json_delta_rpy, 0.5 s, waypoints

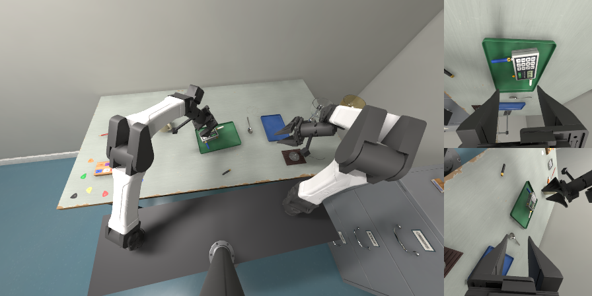R 332 -323 184, 47 62 -63, 54 36 76, 40. L 488 -8 112, 15 -48 -86, 97 24 3, 75. Camera 19 -12 729, 49 -9 -87, -18 -98 0

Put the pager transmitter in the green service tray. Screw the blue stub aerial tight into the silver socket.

{"right": {"position": {"x": 0.0, "y": 0.1, "z": -0.1}, "rotation": {"roll": 0.1, "pitch": 0.1, "yaw": 0.0}}, "left": {"position": {"x": -13.7, "y": 9.3, "z": 2.8}, "rotation": {"roll": 0.3, "pitch": 0.3, "yaw": -0.2}}}
